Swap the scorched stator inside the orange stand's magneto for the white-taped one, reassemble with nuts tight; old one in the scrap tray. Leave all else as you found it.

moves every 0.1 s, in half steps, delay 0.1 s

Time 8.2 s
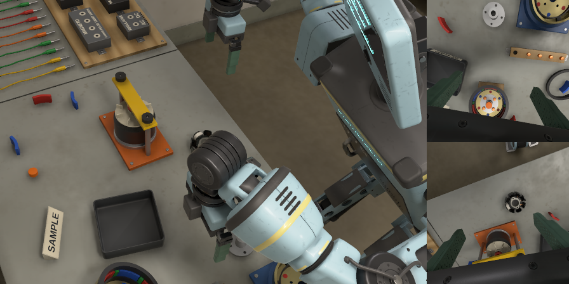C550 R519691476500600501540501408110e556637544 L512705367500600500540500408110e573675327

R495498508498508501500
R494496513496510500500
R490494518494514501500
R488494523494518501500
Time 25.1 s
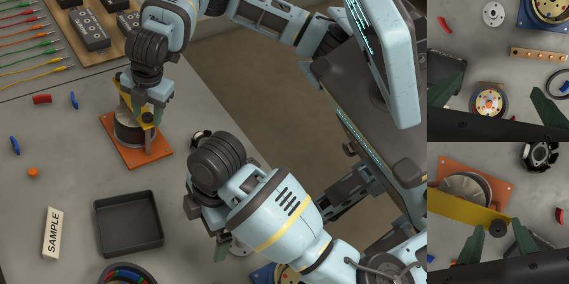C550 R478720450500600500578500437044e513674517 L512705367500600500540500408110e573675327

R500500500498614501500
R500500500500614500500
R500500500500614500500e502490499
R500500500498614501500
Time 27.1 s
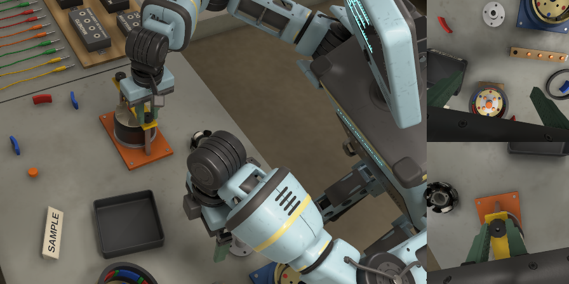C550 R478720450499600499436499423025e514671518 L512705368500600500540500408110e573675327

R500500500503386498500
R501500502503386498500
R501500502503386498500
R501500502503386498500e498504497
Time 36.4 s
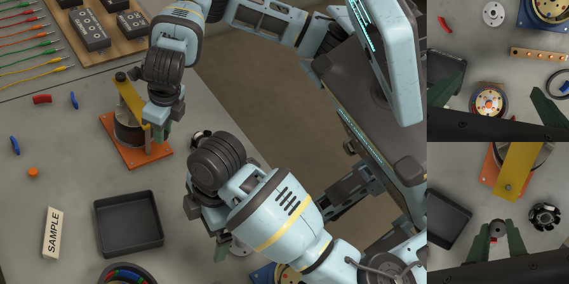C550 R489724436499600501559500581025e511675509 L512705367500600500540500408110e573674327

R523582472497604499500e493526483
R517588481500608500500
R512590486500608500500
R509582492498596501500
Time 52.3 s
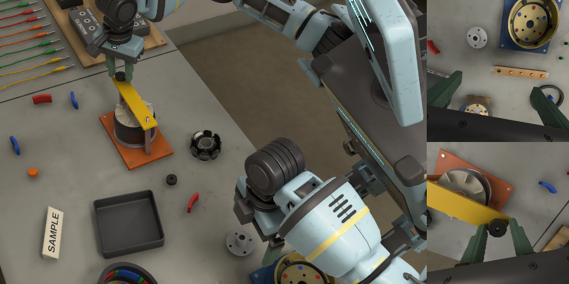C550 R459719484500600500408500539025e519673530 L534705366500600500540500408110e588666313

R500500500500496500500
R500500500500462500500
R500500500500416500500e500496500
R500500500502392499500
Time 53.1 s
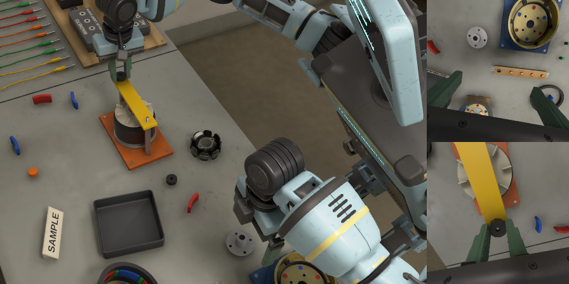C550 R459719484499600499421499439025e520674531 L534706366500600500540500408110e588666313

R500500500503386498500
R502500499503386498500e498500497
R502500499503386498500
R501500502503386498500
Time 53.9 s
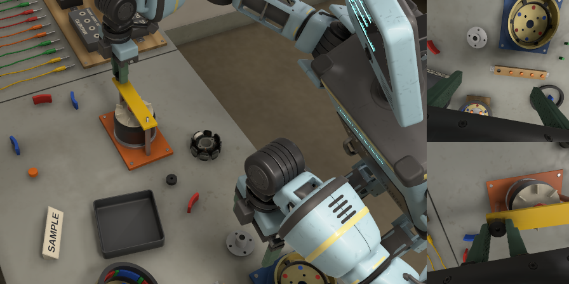C550 R459719484500600499571499430025e519675530 L534706366500600500540500408110e588666313

R501500502503386501500
R501500502503386501500
R501500502503386501500
R501500502503386501500e499496498
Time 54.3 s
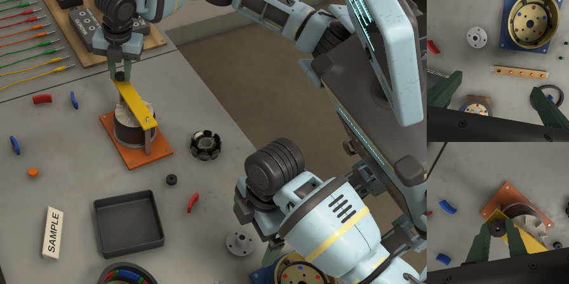C550 R459719484500600499598500519025e519676530 L534706366500600500540500408110e588666313

R499500503503386501500
R499500503503386501500
R498500501503386501500
R498500501503386501500e498496497
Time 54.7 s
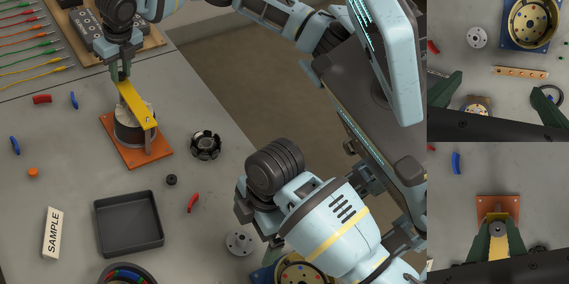C550 R459719484500600499559501581025e519677530 L534706366500600500540500408110e588666313

R498500501503388501500
R498500501503386501500
R498500501503404501500
R498500501503432501519
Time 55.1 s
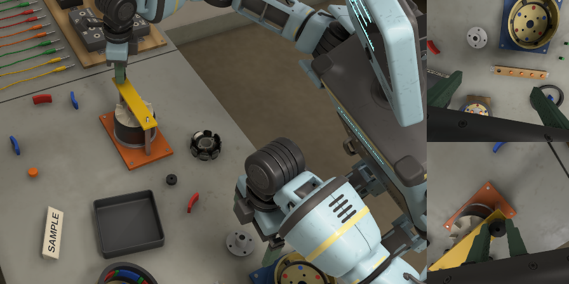C550 R459719484500600499472501596025e519677530 L534705366500600500540500408110e588666313

R498500501503462501500
hold
hold
R502500499500500500500
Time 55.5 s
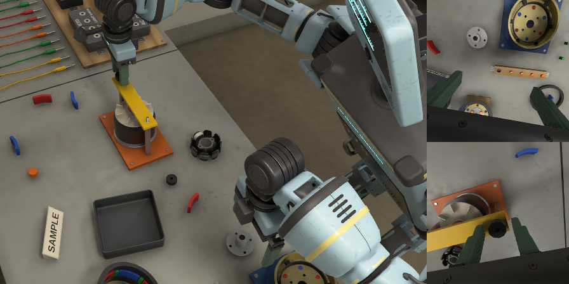C550 R459719484500600500456500590044e519677530 L534706366500600500540500408110e588666313

hold
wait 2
R497500499
R497498499500508500500e502492499
R499500498500548500500e502490499
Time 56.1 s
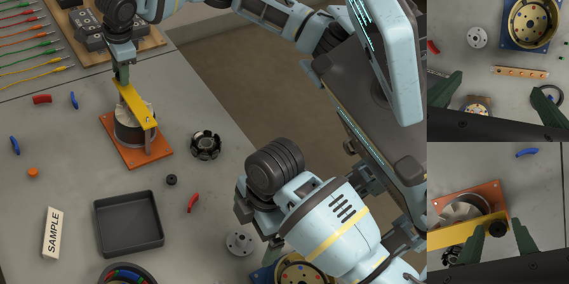C550 R459719484500600500457500590044e519677530 L534706366500600500540500408110e588666313

R500500500498590501500
R500500500500610500500
R501500502500614500500
R500500500501614502500e504494502
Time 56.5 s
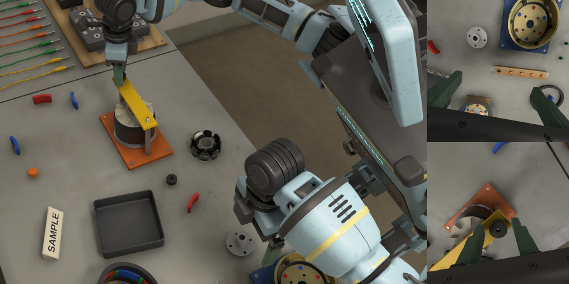C550 R459719484500600500521500598044e518677530 L534706366500600500540500408110e588666313

R500500500501614502500
R500500500498612501500
R500502500498614501500e500496500
R500500500500614500500
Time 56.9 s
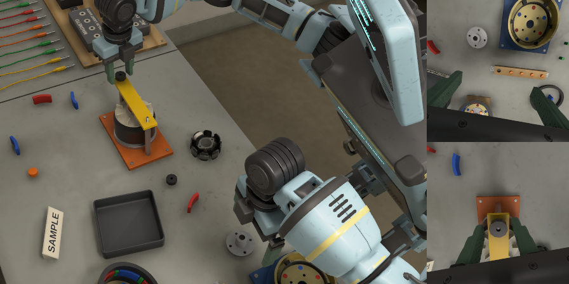C550 R459719484500600500588500548044e519676530 L534706366500600500540500408110e588666313

R500498500501614502500
R500500500501614502500e499498498
R500500500498614501500
R500500500498614501500e504494502
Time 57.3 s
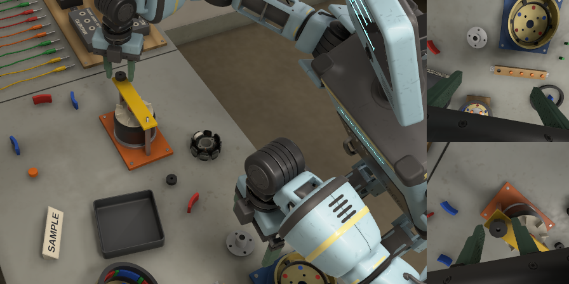C550 R459719484500600501594500465044e519675530 L534705366500600500540500408110e588666313

R501502502498614501500
R500498500498614501500
R500498500500614500500e498498497
R500500500500612500500
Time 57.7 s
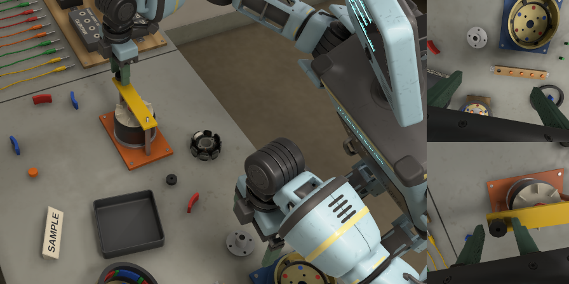C550 R459719484500600500535500406044e519675530 L534706366500600500540500408110e588666313

R500500500500614500500e502490499
R500502500498614501500
R500500500499612503500
R500500500501612502500
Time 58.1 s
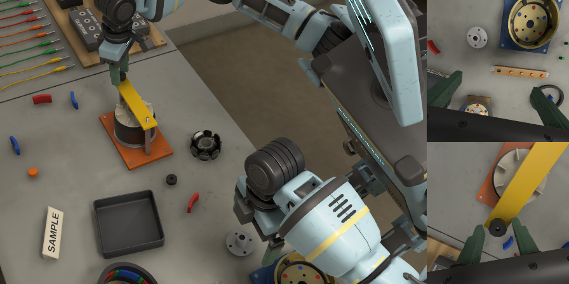C550 R459719484500600500452500412044e519674530 L534705366500600500540500408110e588666313

R500500500500614500500e502492499
R500500500498616501500
R500498500499614503500
R500500500500612500500
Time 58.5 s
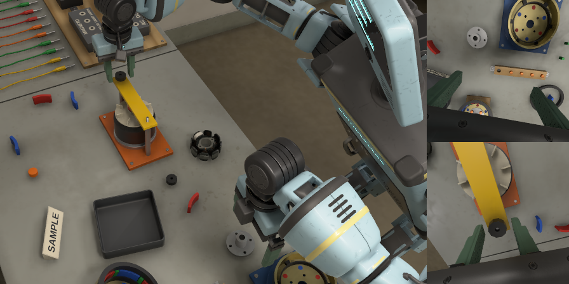C550 R459719484500600500402500479044e519673530 L534706366500600500540500408110e588666313

R500502500500596500500e503496501
R500500500498572501460
R500498500498542501460
R500500500500516500460
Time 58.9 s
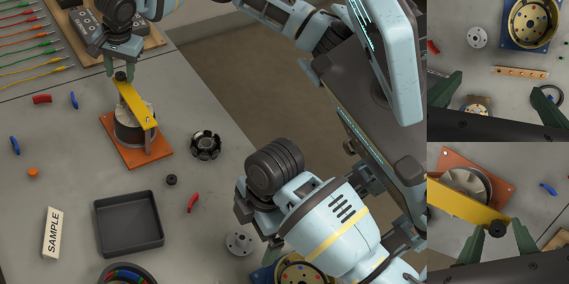C550 R459719484500600500409500541034e519673530 L534706366500600500540500408110e588666313

R500500500500502500473
R498500501501496502500
R498500501503460501500
R498500501502416499500
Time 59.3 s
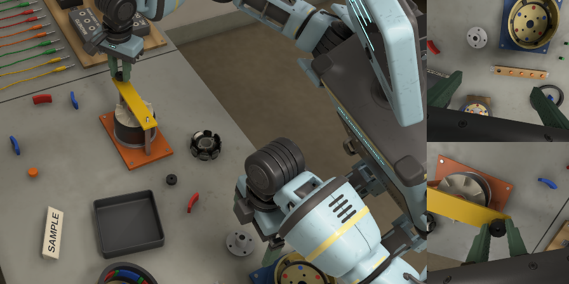C550 R459719484500600500408500540025e519673530 L534706366500600500540500408110e588666313

R498500501500392500500e500498500
R498500501502384499500
R498500501502382499500
R498500501502382499500
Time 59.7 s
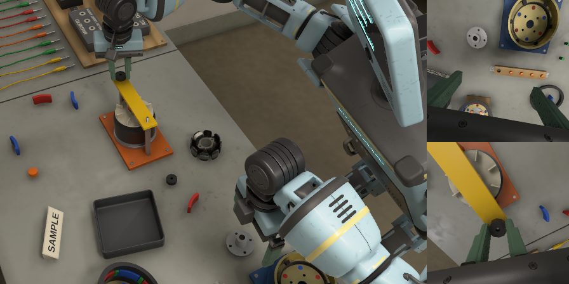C550 R459719484500600500407500462025e519674530 L534706366500600500540500408110e588666313

R498500501502384499500e499500498
R498500501502382499500
R498500501502382499500
R498500501503382498500e497500495
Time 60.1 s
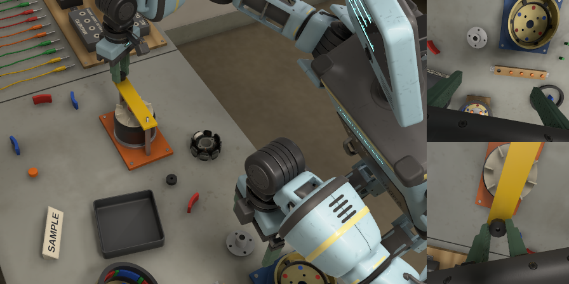C550 R459719484499600499480499402025e519675530 L534706366500600500540500408110e588666313

R498500501503382498500
R498500501503384498500
R498500501503382501500e499498498
R498500501503384501500
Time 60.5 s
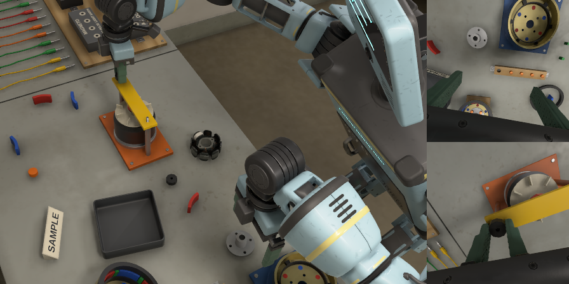C550 R459719484500600499554499416025e519675530 L534706366500600500540500408110e588666313

R498500501503384501500
R498500501503384501500e499498498
R498500501503384501500
R498500501503384501500
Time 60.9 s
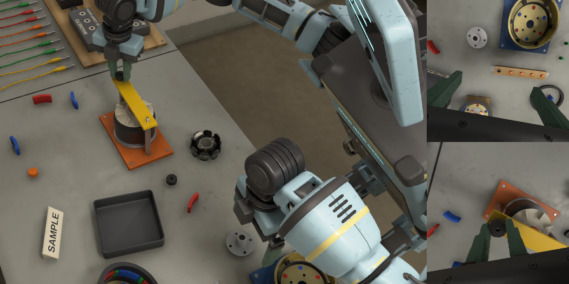C550 R459719484500600499599500487025e519675530 L534705366500600500540500408110e588666313

R498500501502384499500
R498500501502384499500e498500497
R498498501503384501500
R498496501503386501500
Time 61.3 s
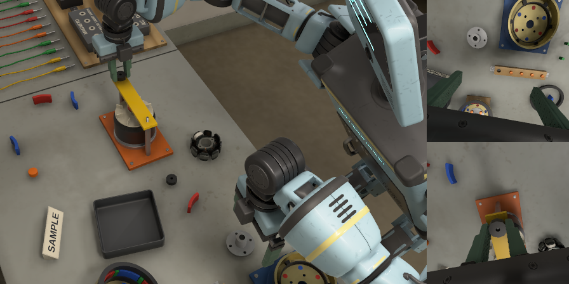C550 R459719484500600499566500575025e519676530 L534706366500600500540500408110e588666313

R498494501503412501500e498496497
R500494500502446499500
R500496500500474500500
hold
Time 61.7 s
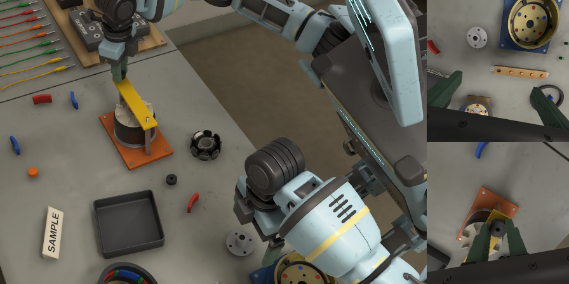C550 R459718484500600500526500597025e519676530 L534705366500600500540500408110e588666313

hold
R500486500500508500500
R498472501500518500500
R495460503500528500500
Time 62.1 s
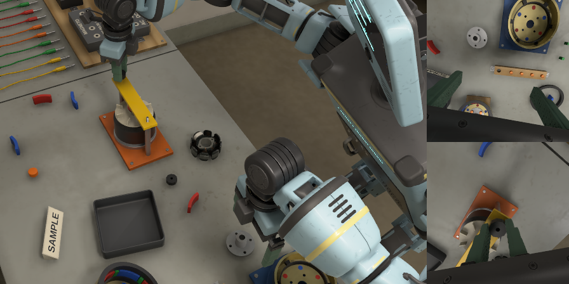C550 R459716484500600500529500596025e519675529 L534706366500600500540500408110e588666313

R490464511500536500500
R478492525500546500500
R465528539500556500500e499504498
R457564549500568500500
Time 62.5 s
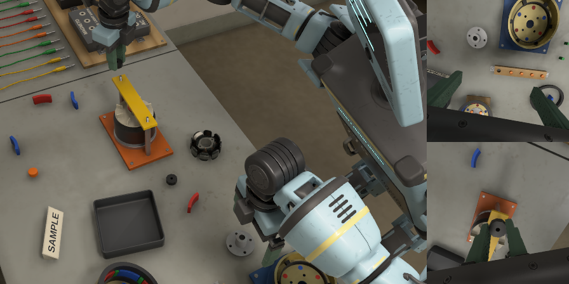C550 R455712488500600500556500583025e518674528 L534706366500600500540500408110e588666313

R453584551499580503500
R459598548501586502500
R463604543501588502500
R471604533501586502500e491534489
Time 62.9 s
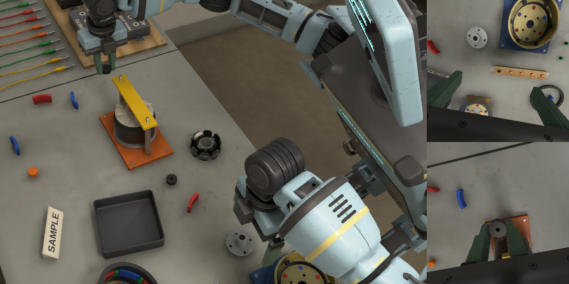C550 R446731499501600500594499535025e516682527 L534706366500600500540500408110e588666313

R478598525499580503500
R486580515499564503500
R494560506500544500500
R498538501500524500500
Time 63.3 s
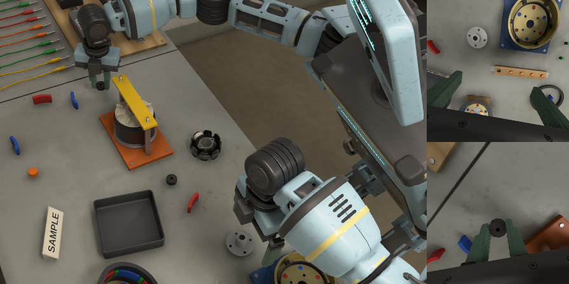C550 R442750504500600500598500482025e515689524 L534706366500600500540500408110e588666313

R500524500
hold
hold
hold
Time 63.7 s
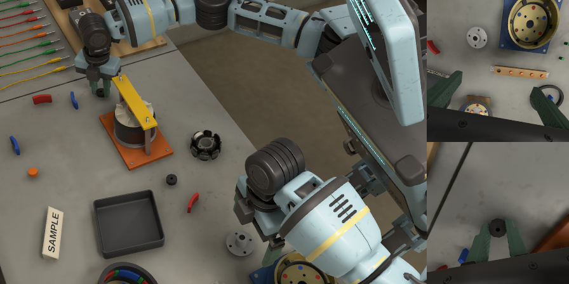C550 R441754504500600500597500475025e515690524 L534706366500600500540500408110e588666313

R498502501500500500500
hold
R500502500
hold
R500500500500500500500
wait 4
R500500500500500500519
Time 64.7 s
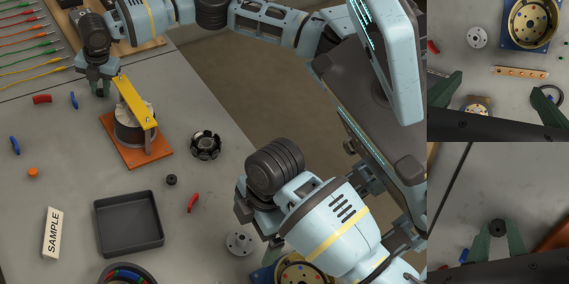C550 R441754504499600500597501475025e515690524 L534706366500600500540500408110e588666313

hold
hold
hold
R500494500500496500500
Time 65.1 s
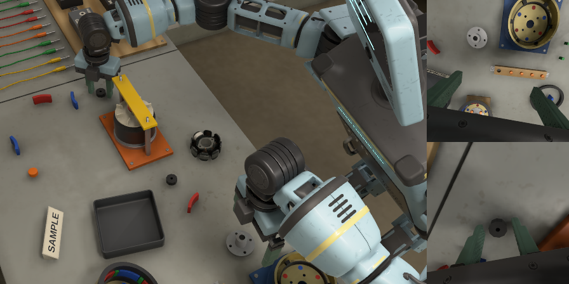C550 R441754504499600500597501474044e515690524 L534706366500600500540500408110e588666313

R503482501500492500500
R504458500500488500500
R503430498502480499500
R504406491502472499500
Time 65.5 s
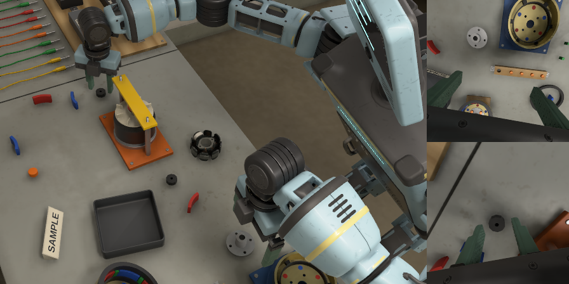C550 R442743504500600500599500487044e515686525 L534705366500600500540500408110e588666313

R512390481499466498500
R524384470499462498510e508450505 Le500500500
R536392458500462500500e509450507
R548408439500462500500
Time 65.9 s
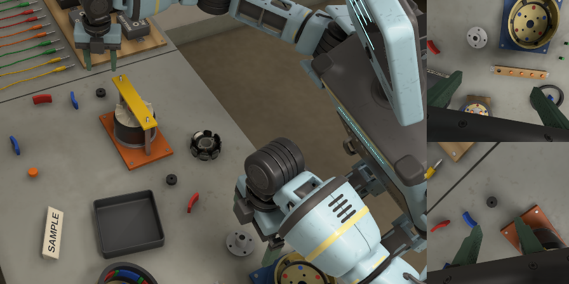C550 R447721497500600500599500512054e517676526 L534705366500600500540500408110e588666313

R558428426502462499500
R563456418502464499500
R567486414499464498500
R558520429499470498500e501500502
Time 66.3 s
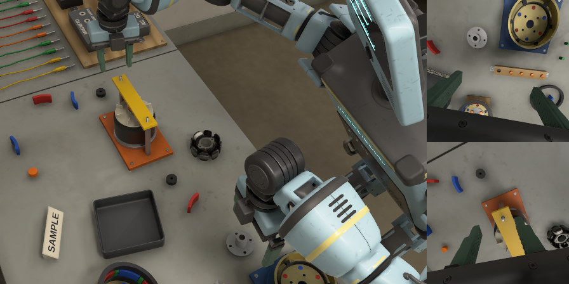C550 R460710480499600500592500539054e518673527 L534706366500600500540500408110e588666313

R533550457499478498500
R513558483499488498500
R502550496
R500530500
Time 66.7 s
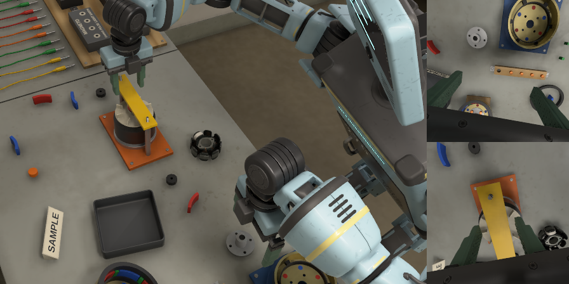C550 R465721474500600500587500549054e518676528 L534706366500600500540500408110e588666313

R500512500
hold
hold
R499502498
R501500497500500500467
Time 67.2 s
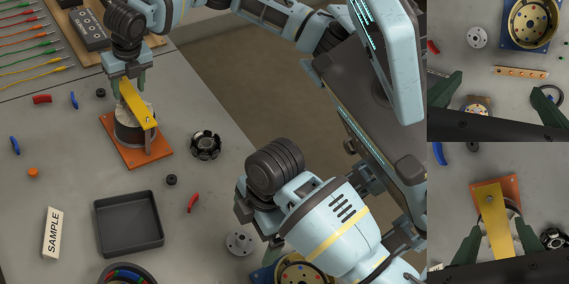C550 R465723474500600500587500549053e517677528 L534706366500600500540500408110e588666313

hold
R500500500
hold
hold
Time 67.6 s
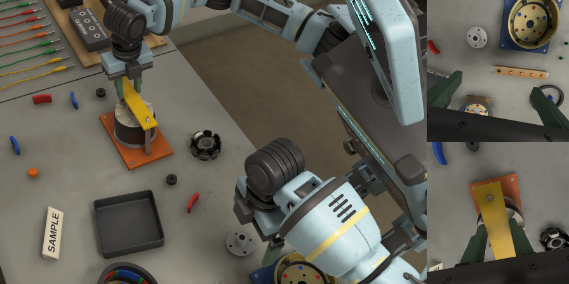C550 R465722474500600500587500549035e517677528 L534706366500600500540500408110e588666313

hold
R500488500
R500474500
R499454498
R496444498
R486460488
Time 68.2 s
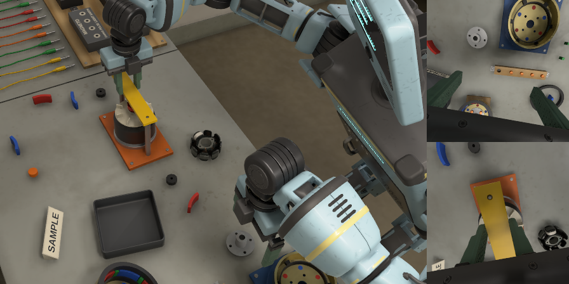C550 R464715474500600500587500549035e517674527 L534706366500600500540500408110e588666313

R471486475
R449516458e475496438
R434540448e473504423
R432562445
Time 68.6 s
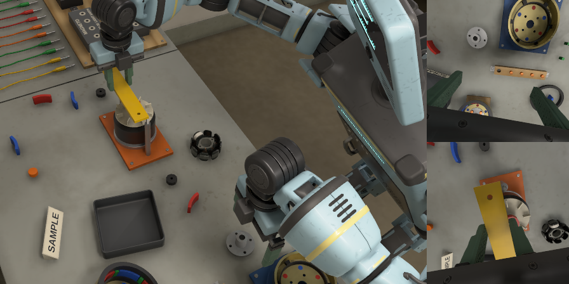C550 R454716466501600500587499549035e512673514 L534706366500600500540500408110e588666313

R436576447
R445590454498498501500
R454596462
R465600472
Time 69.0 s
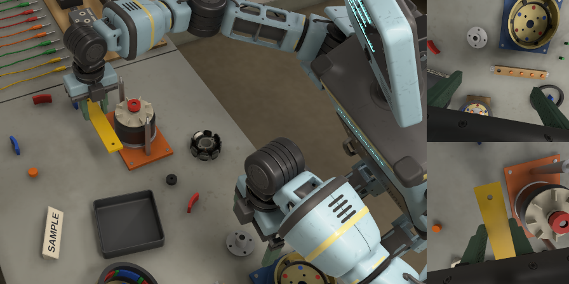C550 R443732456501600500587499549035e507683495 L534706366500600500540500408110e588666313

R477596481e495546449
R488578491e500534469
R495556496
R499536498
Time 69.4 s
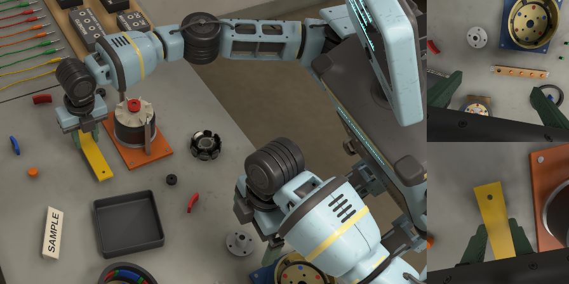C550 R439750453500600500587500549035e507691487 L534705366500600500540500408110e588666313

R500524500
R500510500500498500500
hold
R500500500
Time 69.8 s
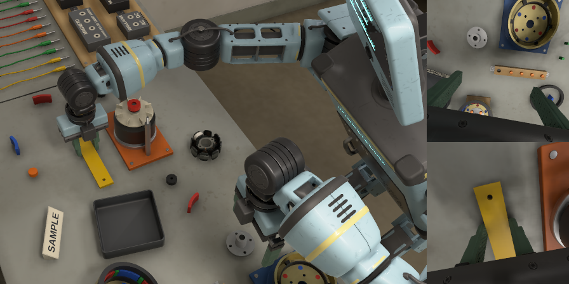C550 R439755453500600500587500550035e507692487 L534706366500600500540500408110e588666313

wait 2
R500504500
R500508500
R500512500
R500500500
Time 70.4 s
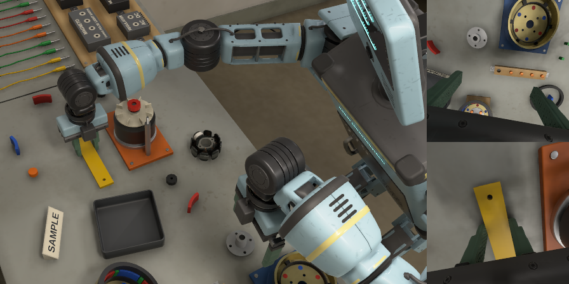C550 R439755453500600500587500550035e507693486 L534705366500600500540500408110e588666313

hold
hold
hold
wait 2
R500500500500500500519
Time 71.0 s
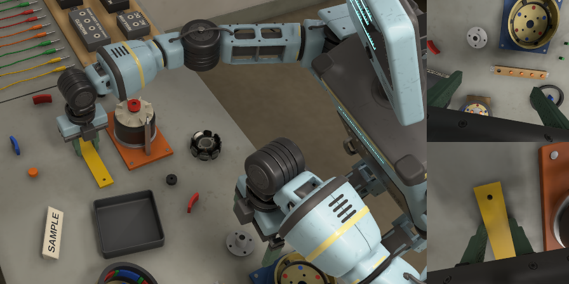C550 R439755453500600500587500550035e507693487 L534706366500600500540500408110e588666313

hold
hold
hold
R500496500
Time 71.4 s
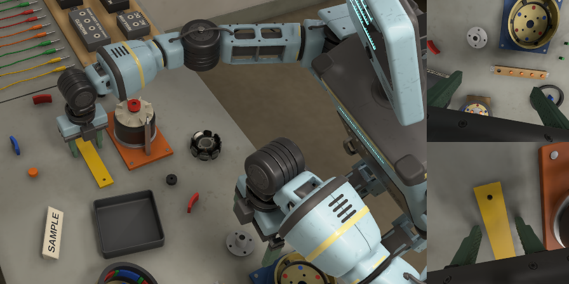C550 R439755453500600500587500550054e507693487 L534706366500600500540500408110e588666313

R500484500
R500470500501514502500
R503454501501552502500
R508446505500588500500
